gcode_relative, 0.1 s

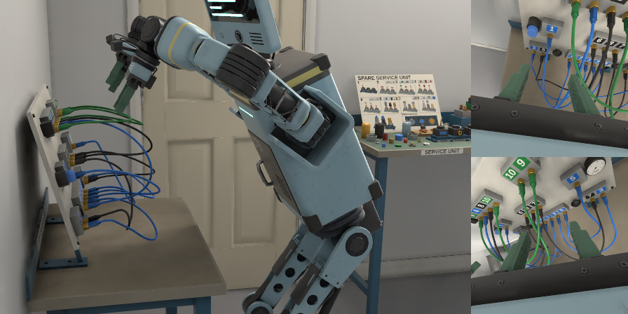R 544 -166 434, 54 32 -78, -13 -88 -45, 60. L 538 183 419, 51 -1 -86, -2 -100 0, 60. Base. Camera 611 1815 674, -22 -95 -23, -97 22 1

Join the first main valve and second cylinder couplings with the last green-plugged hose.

T1 G91 G1 X-4.7 Y-0.1 Z-0.9
T2 G91 G1 X-4.3 Y2.5 Z0.3
